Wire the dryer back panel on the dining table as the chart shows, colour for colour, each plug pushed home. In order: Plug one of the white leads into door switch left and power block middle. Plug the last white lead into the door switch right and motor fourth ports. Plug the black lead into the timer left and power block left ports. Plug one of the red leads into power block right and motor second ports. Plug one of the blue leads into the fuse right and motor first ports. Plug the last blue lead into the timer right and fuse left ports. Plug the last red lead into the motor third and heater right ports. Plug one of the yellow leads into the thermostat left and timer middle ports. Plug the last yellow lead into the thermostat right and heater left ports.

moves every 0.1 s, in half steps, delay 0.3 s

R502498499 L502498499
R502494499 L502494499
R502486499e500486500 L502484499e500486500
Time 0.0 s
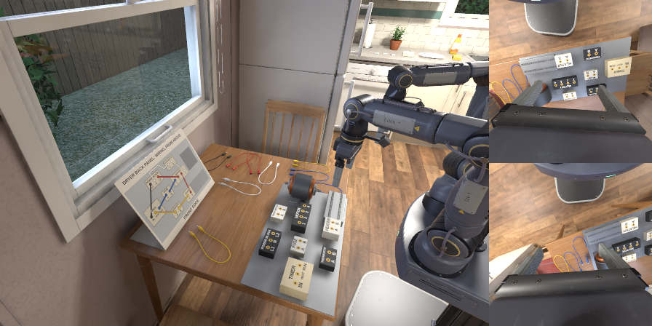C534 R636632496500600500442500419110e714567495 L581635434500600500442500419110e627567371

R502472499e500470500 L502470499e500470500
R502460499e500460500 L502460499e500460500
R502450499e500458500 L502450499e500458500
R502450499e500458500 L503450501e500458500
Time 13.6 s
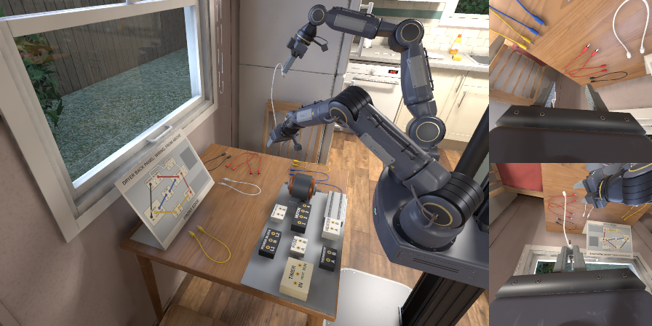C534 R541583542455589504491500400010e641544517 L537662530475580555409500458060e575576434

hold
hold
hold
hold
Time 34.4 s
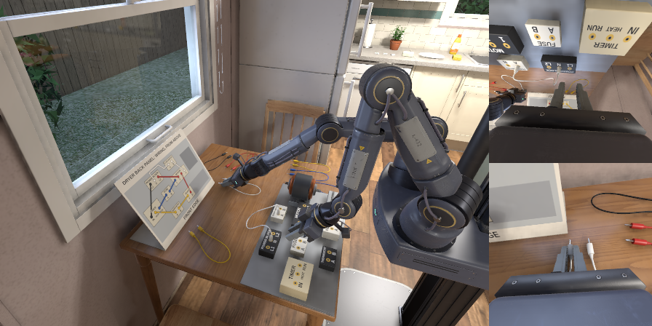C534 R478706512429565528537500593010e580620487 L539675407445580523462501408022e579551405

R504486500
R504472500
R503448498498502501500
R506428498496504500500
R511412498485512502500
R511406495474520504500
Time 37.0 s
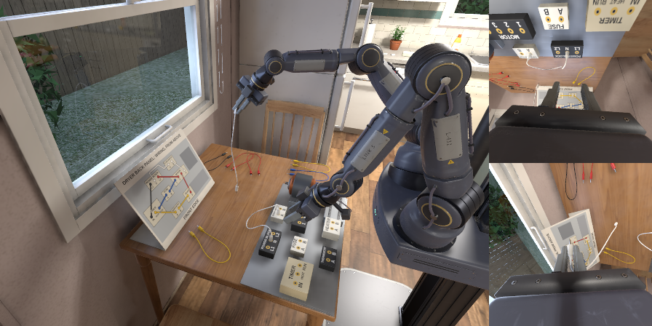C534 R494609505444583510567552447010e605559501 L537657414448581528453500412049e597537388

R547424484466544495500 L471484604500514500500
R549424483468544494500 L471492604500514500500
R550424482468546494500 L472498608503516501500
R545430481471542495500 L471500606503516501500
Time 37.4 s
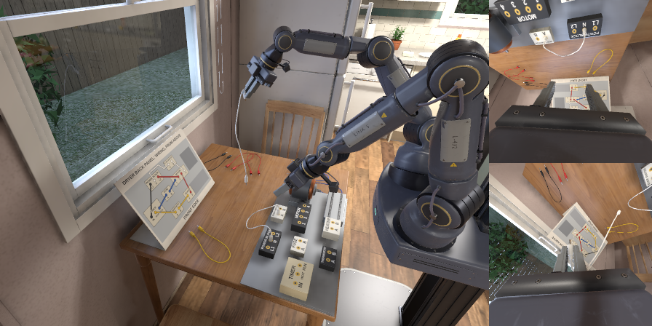C534 R503592501449586505544532416010e611553498 L531645433452581533443500418060e600536385

R536442486476534496500 L471500606501516502500
R527462490483522496500 L469504605501516502500
R516480495492512498500 L471512604501516502500
L473520595501514502500
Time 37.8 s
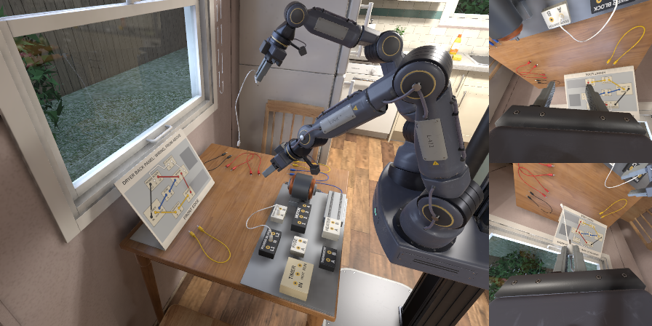C534 R513576498453588501513508401010e615549496 L524645457456581539434500425060e590542394

L480522572501512502500
L487518546503508501500
L496510519
L500502504501502502500
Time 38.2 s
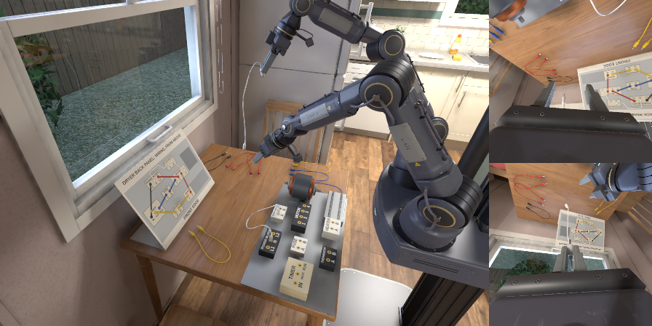C534 R516571497454589499502500400010e616548495 L517648482461581544425500434060e577554407

hold
hold
hold
hold
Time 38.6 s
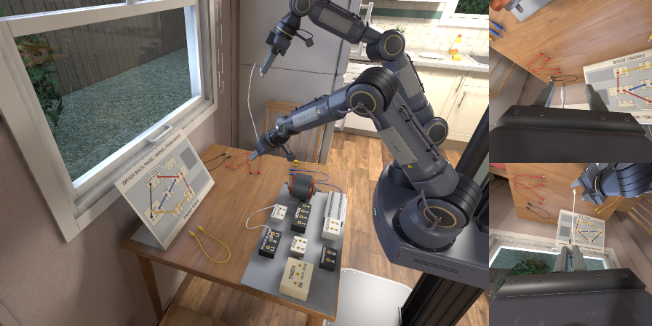C534 R516571496454589499502500400010e616548495 L515650486462580546423500436060e575556408

R502498499 L502498496
hold
R502500499
hold
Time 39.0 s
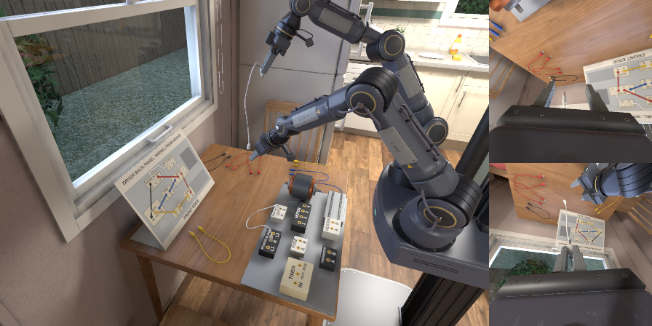C534 R516571496454589499502500400010e616548495 L515650486462580546423500436060e575556408

hold
hold
hold
hold
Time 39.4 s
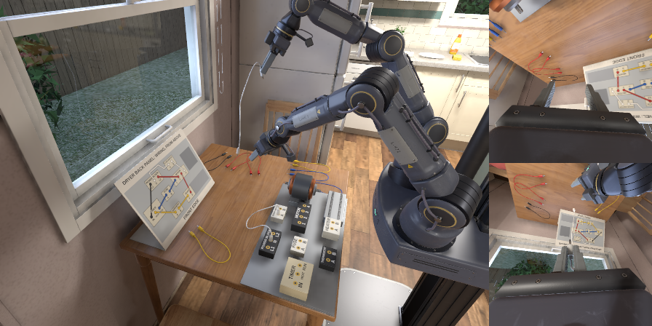C534 R516571497454589499502500400010e616548495 L515650486462580546423500436060e575556408

hold
hold
hold
hold
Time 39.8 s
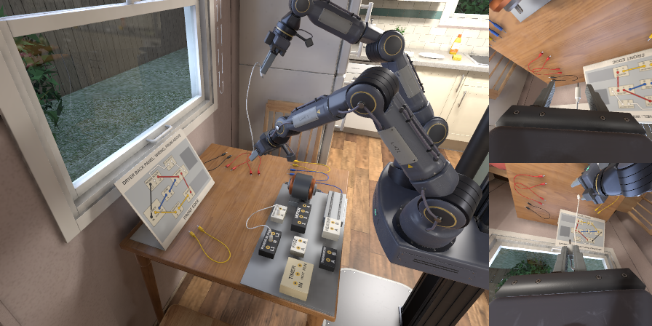C534 R516571497454589499502500400010e616548495 L515650486462580546423500436060e575556408

hold
hold
hold
hold
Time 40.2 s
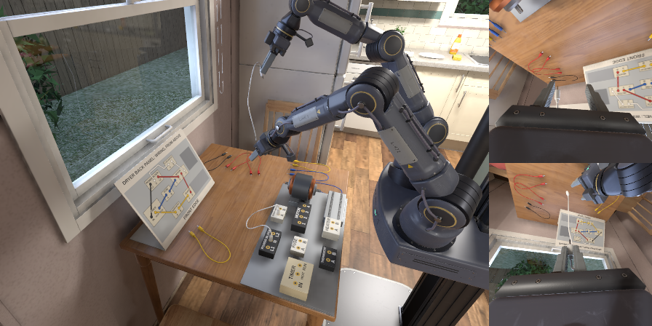C534 R516571497454589499502500400010e616548495 L515650486462580546423500436060e575556408

hold
hold
hold
hold
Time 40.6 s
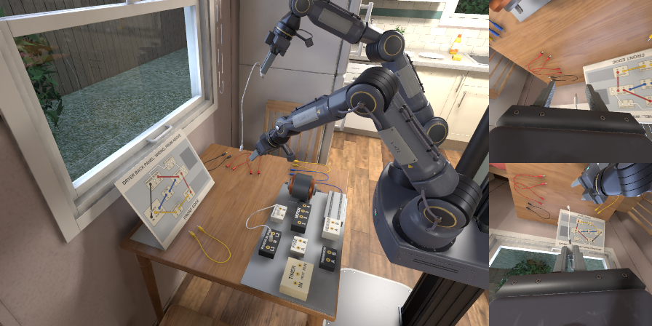C534 R516571497454589499502500400010e616548495 L515650486462580546423500436060e575556408

hold
hold
hold
hold
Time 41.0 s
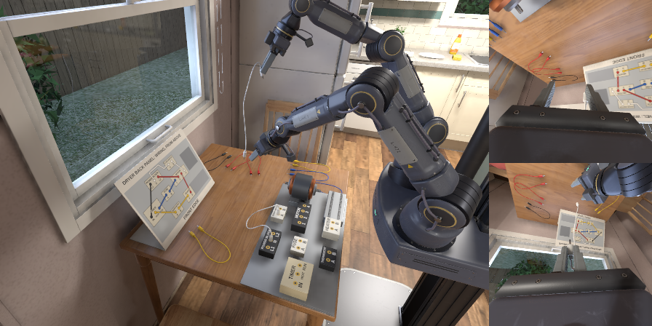C534 R516571497454589499502500400010e616548495 L515650486462580546423500436060e575556408

hold
hold
hold
hold
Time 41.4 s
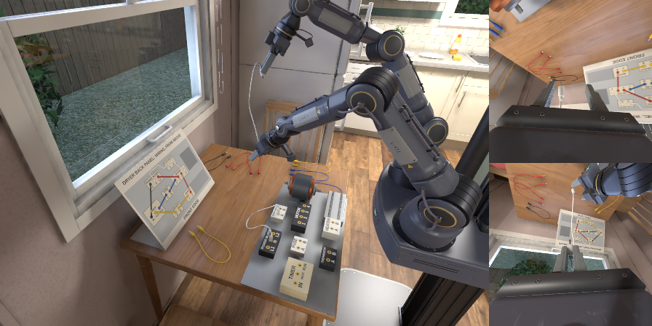C534 R516571497454589499502500400010e616548495 L515650486462580546423500436060e575556408

hold
hold
hold
hold
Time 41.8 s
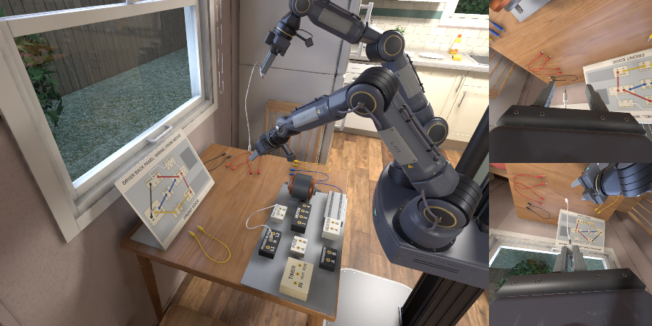C534 R516571497454589499502500400010e616548495 L515650486462580546423500436060e575556408

hold
hold
hold
hold
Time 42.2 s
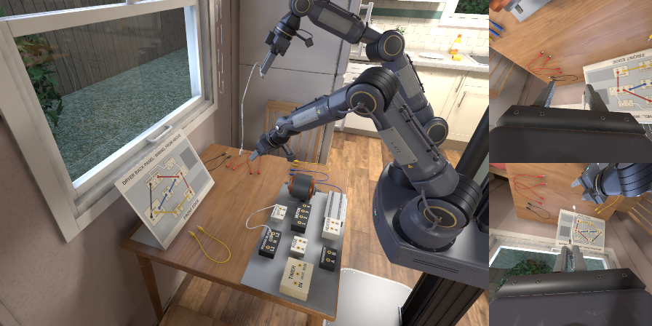C534 R516571497454589499502500400010e616548495 L515650486462580546423500436060e575556408

hold
hold
hold
hold
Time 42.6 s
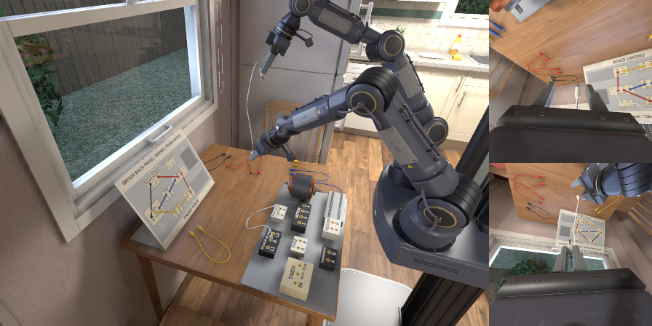C534 R516571497454589499502500400010e616548495 L515650486462580546423500436060e575556408

hold
hold
hold
hold
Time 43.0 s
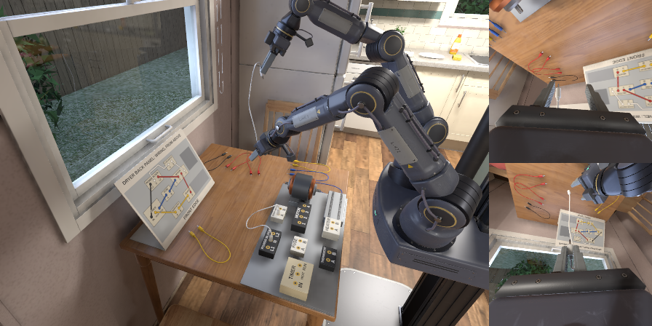C534 R516571497454589499502500400010e616548495 L515650486462580546423500436060e575556408

hold
hold
hold
hold
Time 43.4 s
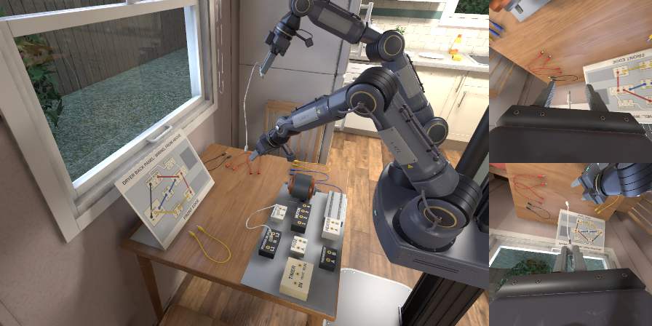C534 R516571497454589499502500400010e616548495 L515650486462580546423500436060e575556408

hold
hold
hold
hold
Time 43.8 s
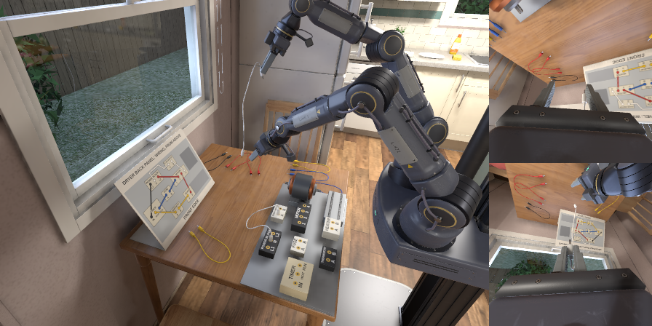C534 R516571497454589499502500400010e616548495 L515650486462580546423500436060e575556408

hold
hold
hold
hold
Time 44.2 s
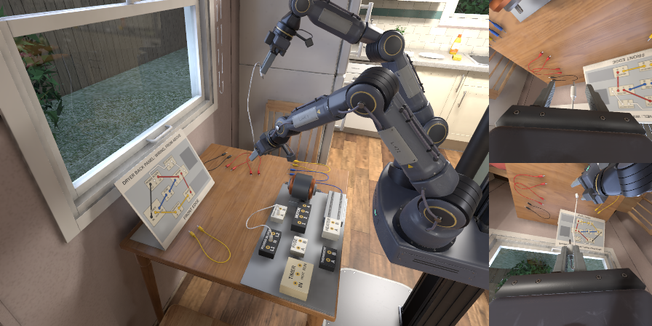C534 R516571497454589499502500400010e616548495 L515650486462580546423500436060e575556408

hold
hold
hold
hold
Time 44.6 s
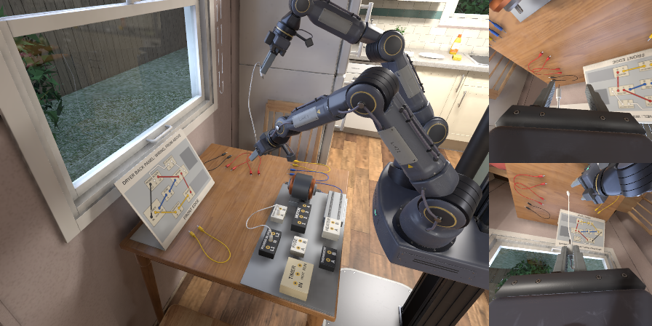C534 R516571497454589499502500400010e616548495 L515650486462580546423500436060e575556408

hold
hold
hold
hold
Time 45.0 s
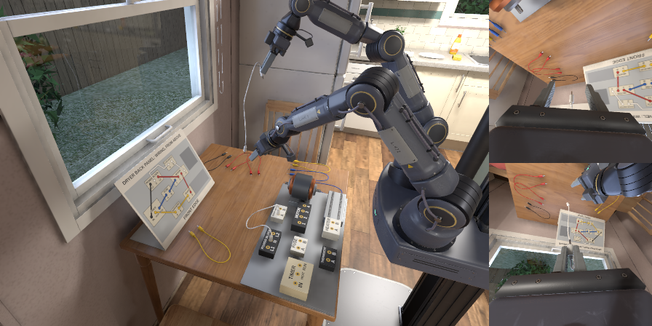C534 R516571497454589499502500400010e616548495 L515650486462580546423500436060e575556408

hold
hold
hold
hold
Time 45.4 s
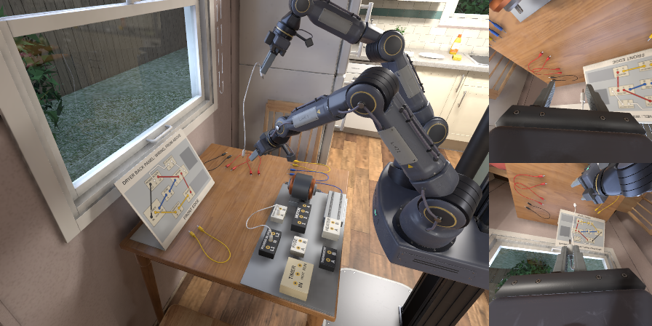C534 R516571497454589499502500400010e616548495 L515650486462580546423500436060e575556408

hold
hold
hold
hold
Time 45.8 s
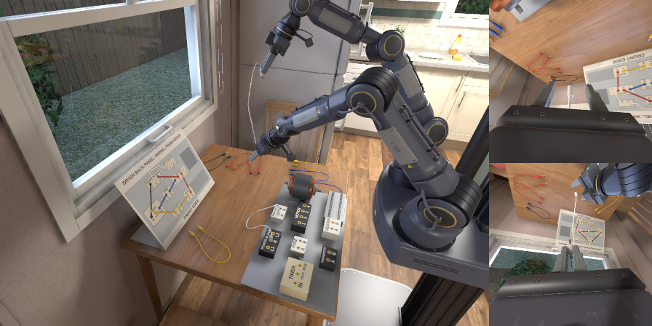C534 R516571497454589499502500400010e616548495 L515650486462580546423500436060e575556408

hold
hold
hold
hold
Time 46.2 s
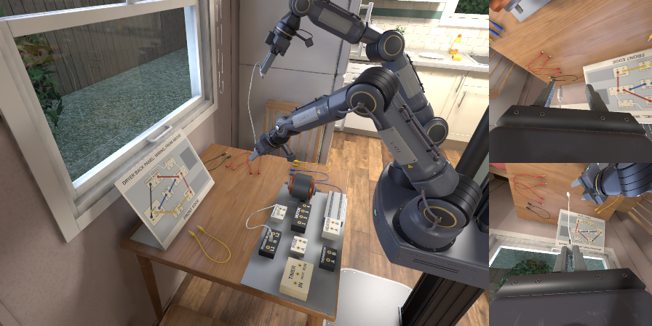C534 R516571497454589499502500400010e616548495 L515650486462580546423500436060e575556408

hold
hold
hold
hold
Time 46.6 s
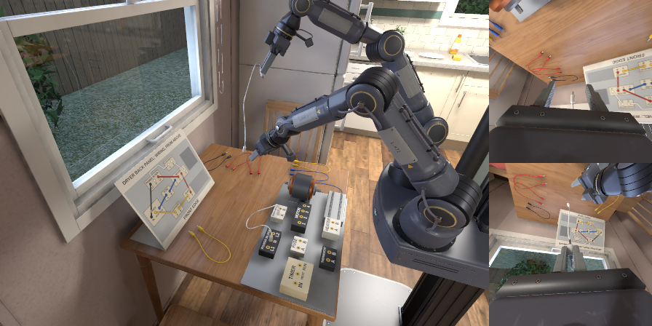C534 R516571497454589499502500400010e616548495 L515650486462580546423500436060e575556408

hold
hold
hold
hold
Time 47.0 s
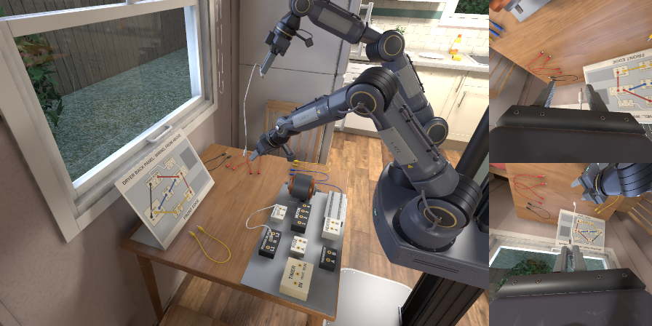C534 R516571497454589499502500400010e616548495 L515650486462580546423500436060e575556408

hold
hold
hold
hold
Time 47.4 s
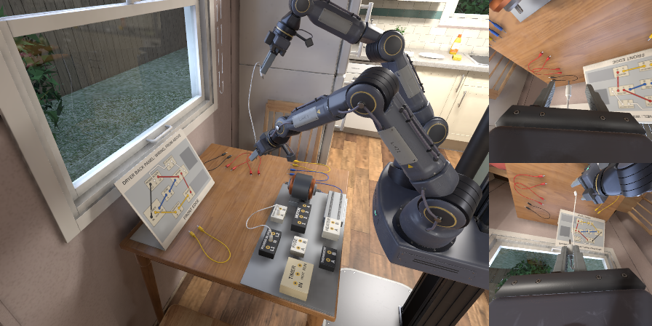C534 R516571497454589499502500400010e616548495 L515650486462580546423500436060e575556408

hold
hold
hold
hold
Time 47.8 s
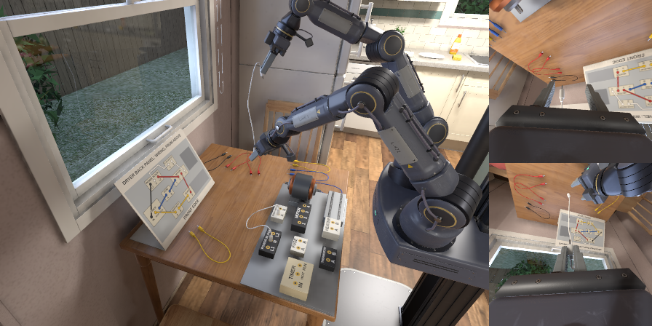C534 R516571497454589499502500400010e616548495 L515650486462580546423500436060e575556408

hold
hold
hold
hold
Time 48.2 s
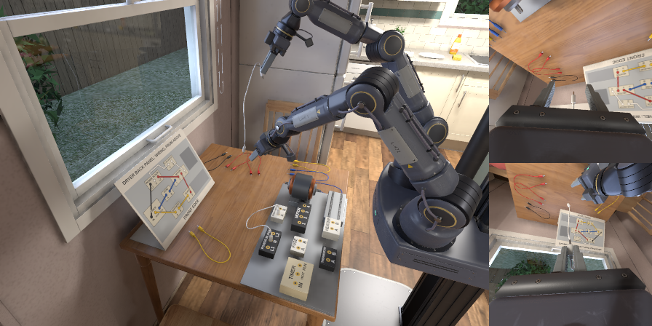C534 R516571497454589499502500400010e616548495 L515650486462580546423500436060e575556408

hold
hold
hold
hold
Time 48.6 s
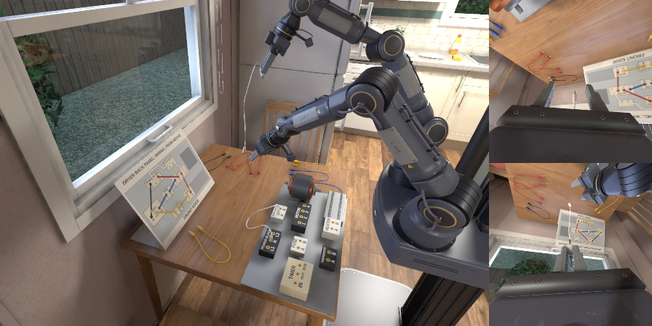C534 R516571497454589499502500400010e616548495 L515650486462580546423500436060e575556408

hold
hold
hold
hold
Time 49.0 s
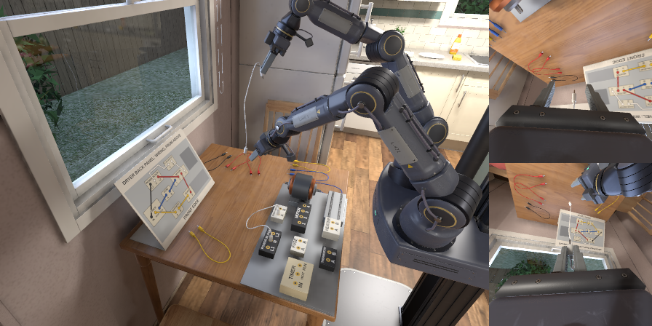C534 R516571497454589499502500400010e616548495 L515650486462580546423500436060e575556408

hold
hold
hold
hold
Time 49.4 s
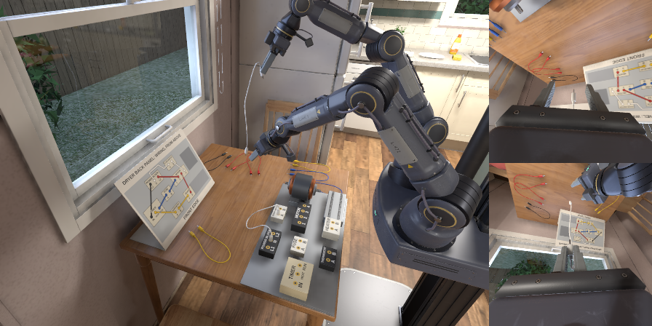C534 R516571497454589499502500400010e616548495 L515650486462580546423500436060e575556408

hold
hold
hold
hold
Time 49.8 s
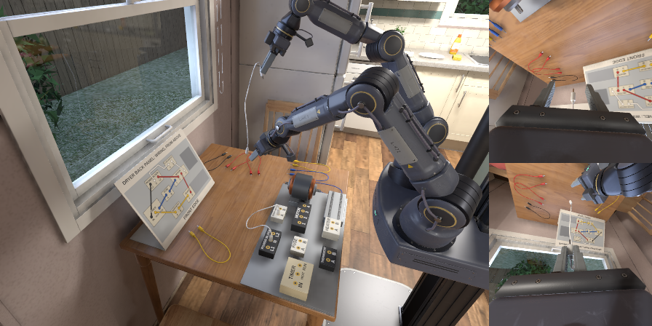C534 R516571497454589499502500400010e616548495 L515650486462580546423500436060e575556408

hold
hold
hold
hold
